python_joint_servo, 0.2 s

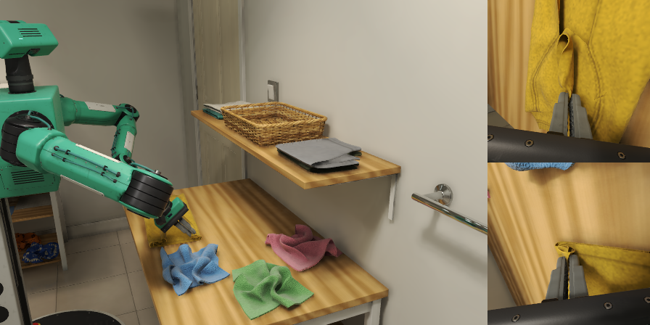R joints 73 46 -111 126 18 -76 13, 517 -185 26, 64 -4 -77, -77 4 -64, 4. L joints 75 38 -117 132 16 -83 19, 457 129 33, 63 -4 -77, -77 4 -63, 4. Torso joints 600. Base. Camera 257 -1474 679, 32 90 -30, 94 -34 -2
right.servo_j([1.272, 0.795, -1.946, 2.191, 0.308, -1.332, 0.222])
right.gripper.move(0.004)
left.servo_j([1.308, 0.661, -2.050, 2.307, 0.277, -1.442, 0.324])
left.gripper.move(0.004)
torso.move(0.600)
base.move(0.000, 0.000, 0.000)

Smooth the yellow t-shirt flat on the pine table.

right.servo_j([1.266, 0.797, -1.947, 2.206, 0.300, -1.345, 0.229])
right.gripper.move(0.019)
left.servo_j([1.304, 0.662, -2.051, 2.316, 0.272, -1.452, 0.327])
left.gripper.move(0.019)
